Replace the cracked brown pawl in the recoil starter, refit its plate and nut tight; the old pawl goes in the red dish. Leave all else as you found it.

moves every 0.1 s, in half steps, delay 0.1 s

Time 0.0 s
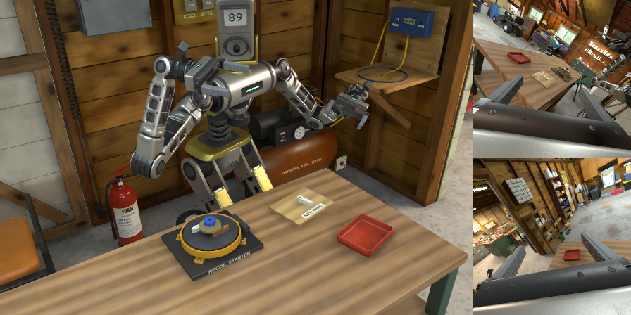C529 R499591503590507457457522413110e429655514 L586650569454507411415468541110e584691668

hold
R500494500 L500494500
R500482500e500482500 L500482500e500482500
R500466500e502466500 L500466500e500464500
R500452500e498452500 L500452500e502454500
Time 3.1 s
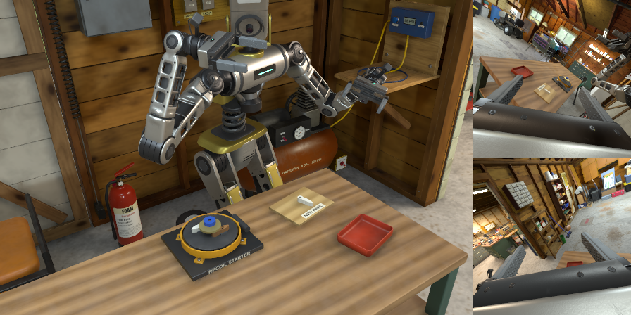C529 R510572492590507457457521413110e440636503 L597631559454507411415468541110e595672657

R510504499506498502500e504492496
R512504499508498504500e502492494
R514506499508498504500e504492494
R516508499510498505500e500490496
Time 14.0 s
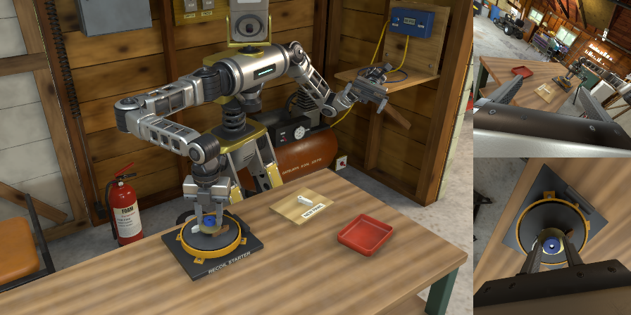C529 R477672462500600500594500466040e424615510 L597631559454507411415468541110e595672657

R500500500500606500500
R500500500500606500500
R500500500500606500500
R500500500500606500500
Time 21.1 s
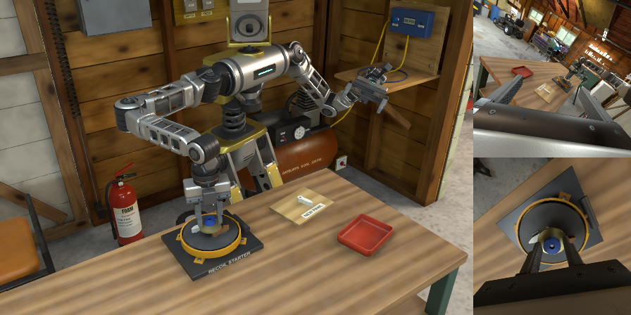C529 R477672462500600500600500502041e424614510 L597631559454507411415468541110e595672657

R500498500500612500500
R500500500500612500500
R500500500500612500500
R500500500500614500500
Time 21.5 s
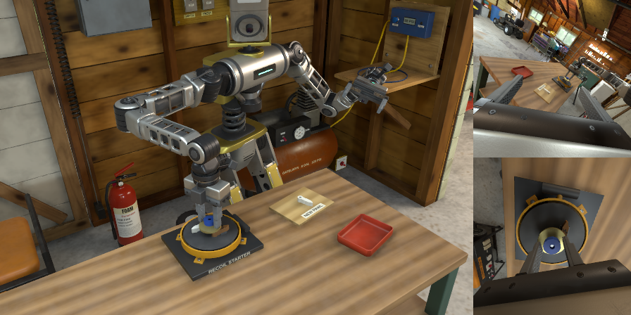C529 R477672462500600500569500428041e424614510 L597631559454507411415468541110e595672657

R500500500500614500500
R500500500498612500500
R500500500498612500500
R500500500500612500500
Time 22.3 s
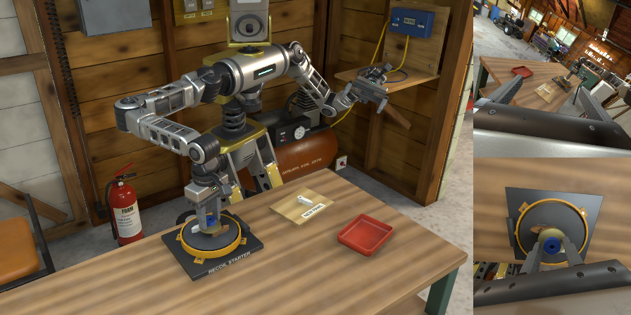C529 R477672462500600500421500439041e424614510 L597631559454507411415468541110e595672657

R500500500500612500500
R500500500500612500500
R500500500500612500500
R500500500500614500500
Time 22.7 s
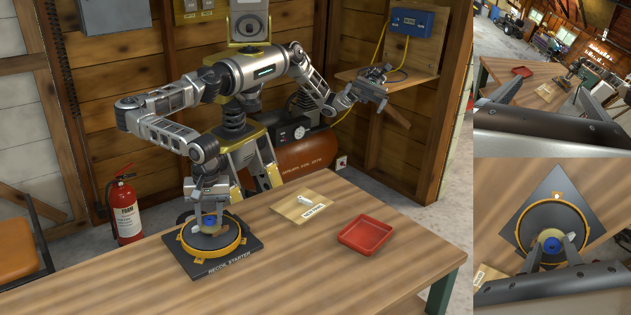C529 R477672462500600500401500517041e424614510 L597631559454507411415468541110e595672657

R500500500500614500500
R500500500500612500500
R500500500500612500500
R500500500500612500500
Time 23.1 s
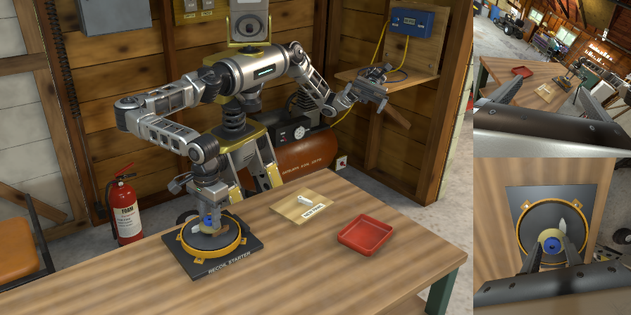C529 R477672462500600500447500585041e424614510 L597631559454507411415468541110e595672657

R500500500500588500500
R500500500500544500500
hold
hold
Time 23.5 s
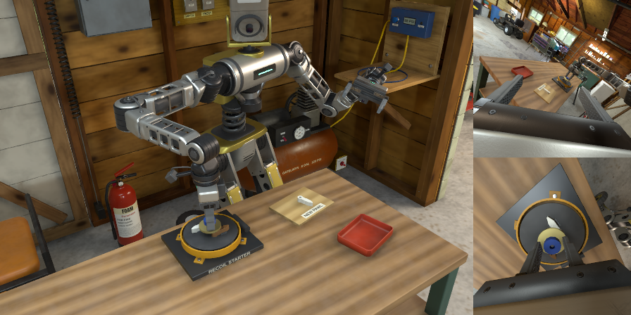C529 R477672462500600500484500599041e424614510 L597631559454507411415468541110e595672657

R500500500500500500485
hold
hold
hold
R500500500500492500494
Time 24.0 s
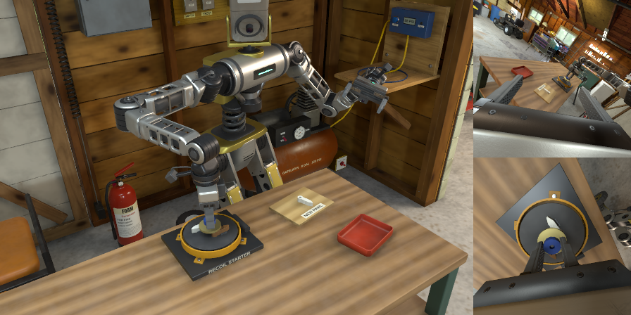C529 R477672462500600500485500599031e424614510 L597631559454507411415468541110e595672657

R500500500500452500500
R500500500500410500500
R500500500500392500500
R500500500500388500500
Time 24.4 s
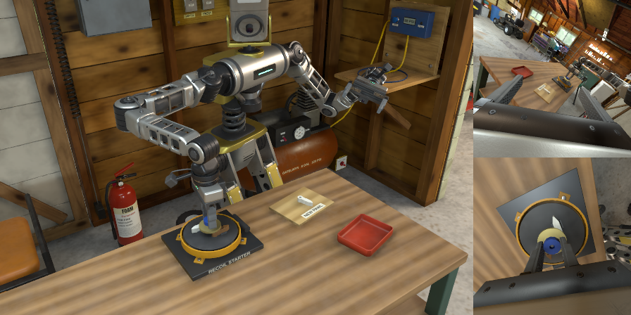C529 R477672462500600500444500583031e424614510 L597631559454507411415468541110e595672657

R500500500500388500500
R500500500498388500500
R500500500498388500500
R500500500500386500500
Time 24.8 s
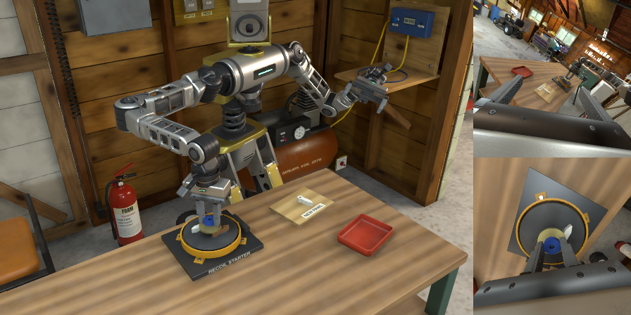C529 R477672462500600500401500514031e424614510 L597631559454507411415468541110e595672657

R500500500500386500500
R500500500500388500500
R500500500500388500500
R500500500500386500500
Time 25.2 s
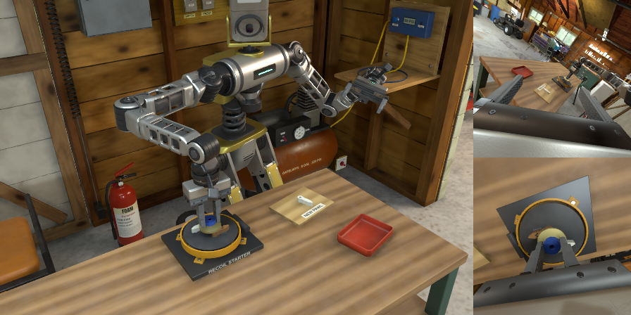C529 R477672462500600500423500436031e424614510 L597631559454507411415468541110e595672657

R500500500500386500500
R500500500500388500500
R500500500500388500500
R500500500500388500500
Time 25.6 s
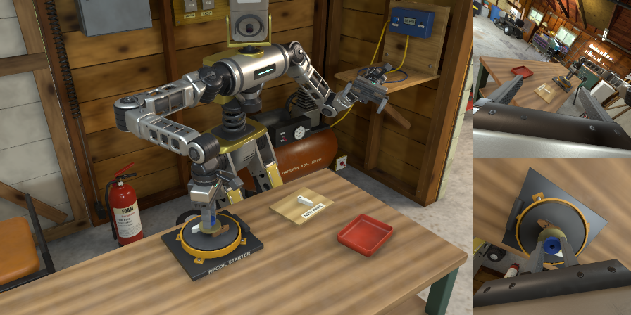C529 R477672462500600500496500400031e424614510 L597631559454507411415468541110e595672657

R500500500500386500500
R500500500500386500500
R500500500500388500500
R500500500500388500500
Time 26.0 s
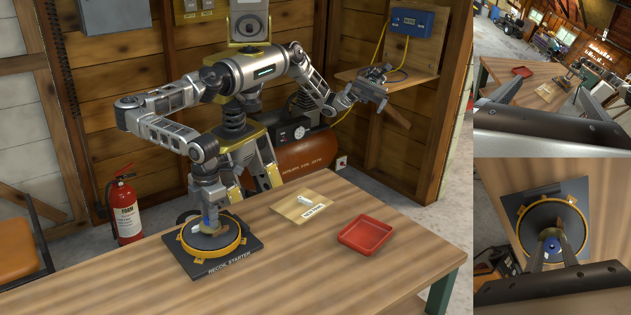C529 R477672462500600500571500430031e424614510 L597631559454507411415468541110e595672657

R500498500500386500500
R500498500500386500500
R500498500500388500500
R500498500500396500500
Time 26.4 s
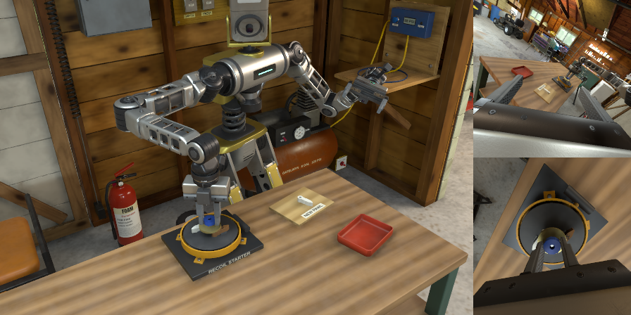C529 R477672462500600500600500506031e424614510 L597631559454507411415468541110e595672657

R500500500500434500500
R500500500500474500500
hold
hold
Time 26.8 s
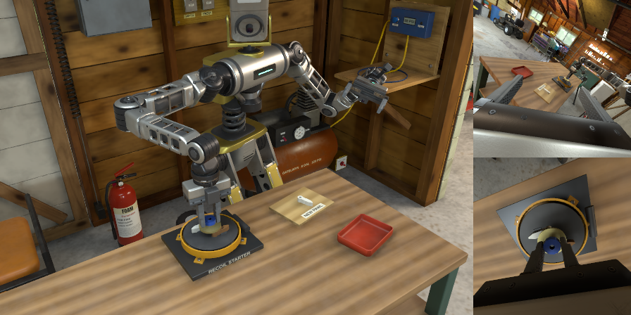C529 R477672462500600500589500545031e424614510 L597631559454507411415468541110e595672657

R500500500500502500510
R500500500500502500509
hold
hold
hold
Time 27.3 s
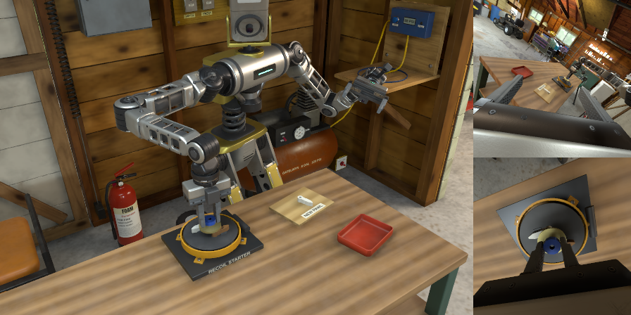C529 R477672462500600500590500544031e424614510 L597631559454507411415468541110e595672657

hold
hold
hold
R500500500500506500500
R500500500500546500500
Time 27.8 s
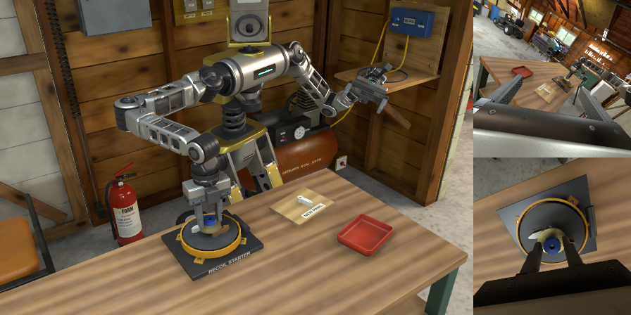C529 R477672462500600500590500544040e424614510 L597631559454507411415468541110e595672657

R500500500500588500500
R500500500500608500500
R500500500500612500500
R500500500500612500500
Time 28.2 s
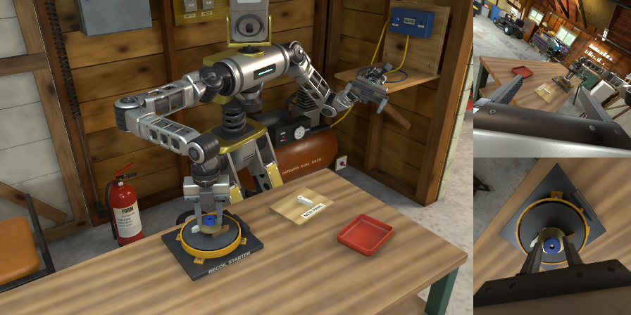C529 R477672462500600500598500482040e424614510 L597631559454507411415468541110e595672657

R500500500500612500500
R500500500500612500500
R500500500500612500500
R500500500500612500500
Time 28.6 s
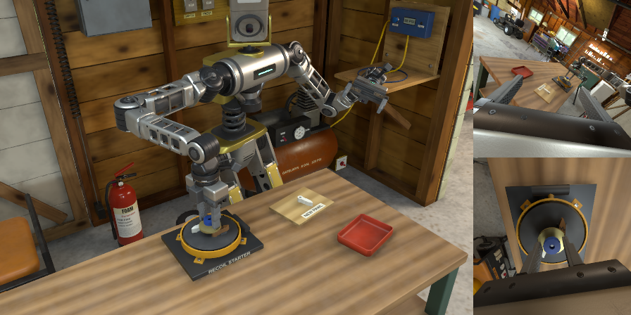C529 R477672462500600500553500415040e424614510 L597631559454507411415468541110e595672657

R500500500500612500500
R500500500500612500500
R500500500500612500500
R500500500500612500500
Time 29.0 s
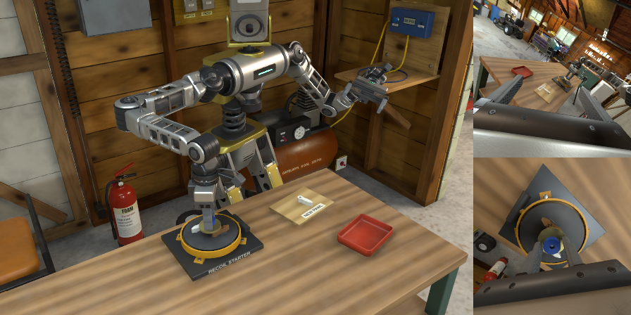C529 R477672462500600500473500404040e424614510 L597631559454507411415468541110e595672657

R500500500500612500500
R500500500500612500500
R500500500500614500500
R500500500500614500500
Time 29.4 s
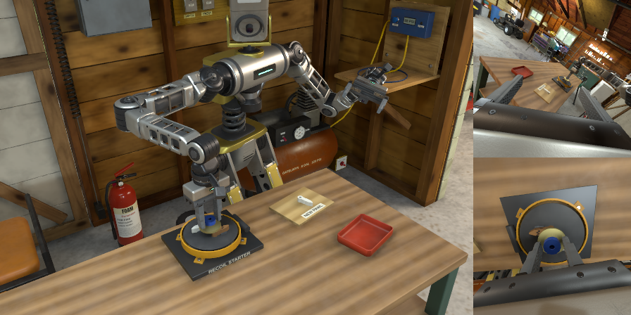C529 R477672462500600500411500455040e424614510 L597631559454507411415468541110e595672657

R500500500500612500500
R500500500500612500500
R500498500500612500500
R500498500500612500500
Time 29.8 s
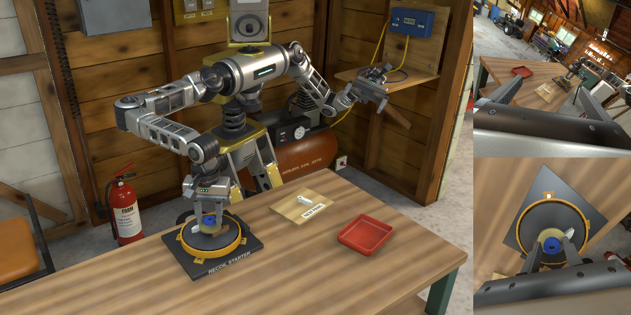C529 R477672462500600500407500536040e424614510 L597631559454507411415468541110e595672657

R500500500500612500500
R500502500500612500500
R500500500500612500500
R500500500500612500500
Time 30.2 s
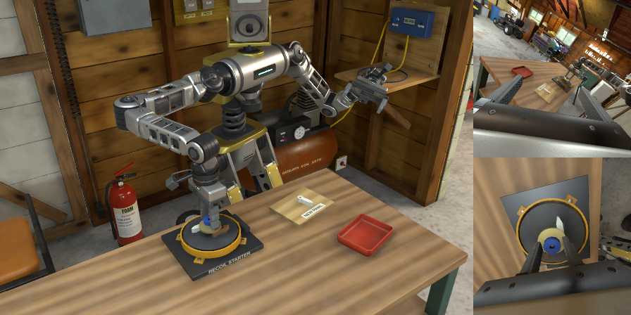C529 R477672462500600500464500593040e424614510 L597631559454507411415468541110e595672657

R500500500500604500500
R500500500500566500500
hold
R500500500500504500500
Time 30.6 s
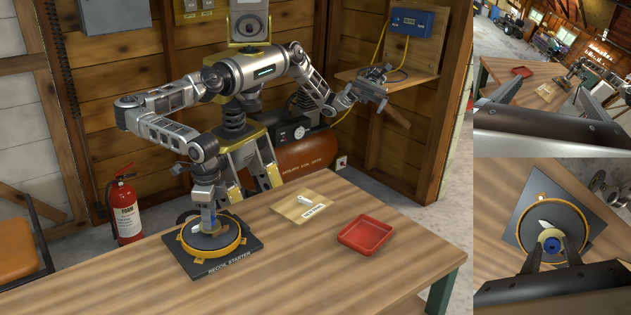C529 R477672462500600500523500597040e424614510 L597631559454507411415468541110e595672657

hold
hold
R500500500500500500486
hold
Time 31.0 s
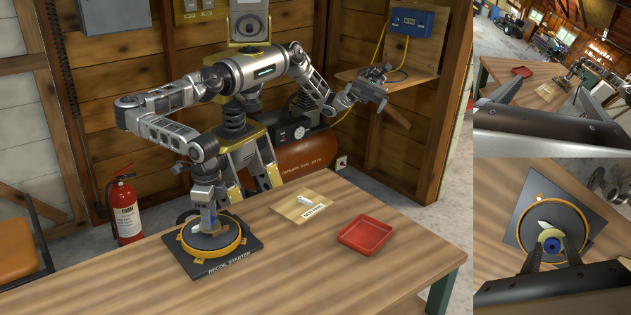C529 R477672462500600500524500597038e424614510 L597631559454507411415468541110e595672657

hold
hold
R500500500500492500500
R500500500500454500494
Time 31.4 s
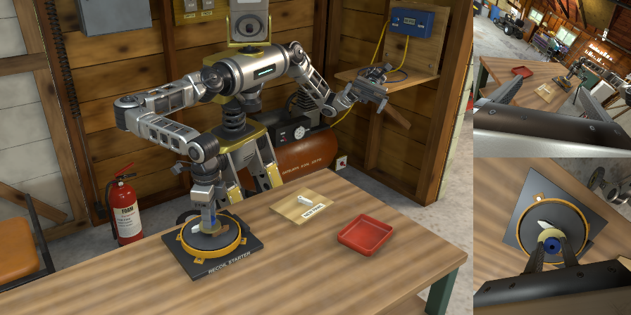C529 R477672462500600500522500598031e424614511 L597631559454507411415468541110e595672657

R500500500500412500500
R500500500500392500500
R500500500500388500500
R500500500500388502500
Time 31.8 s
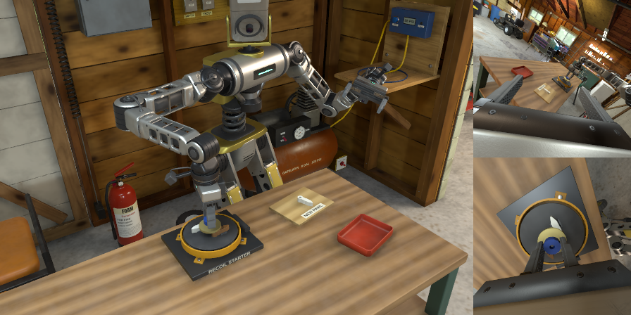C529 R477672462500600500452500587031e424613511 L597631559454507411415468541110e595672657

R500500500500388502500
R500500500500388500500
R500500500500388500500
R500500500500388502500
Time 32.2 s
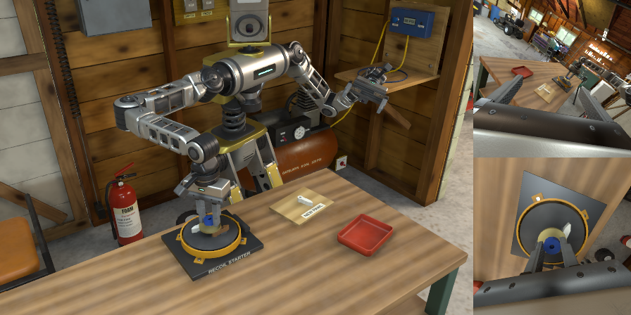C529 R477672462500600500403500523031e424614510 L597631559454507411415468541110e595672657

R500500500500388500500
R500500500500386500500
R500500500500386502500
R500500500500388500500
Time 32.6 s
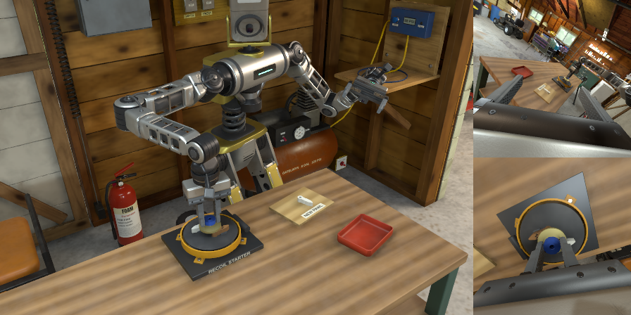C529 R477672462500600500418500443031e424614510 L597631559454507411415468541110e595672657

R500500500500388500500
R500500500500388500500
R500500500500388500500
R500500500498388500500
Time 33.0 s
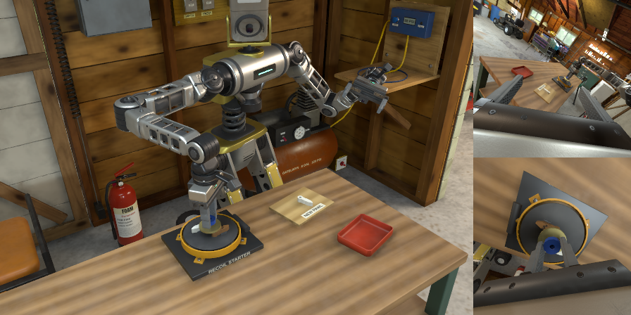C529 R477672462500600500486500401031e424614510 L597631559454507411415468541110e595672657

R500500500500388500500
R500500500500388500500
R500500500498388500500
R500500500500388500500
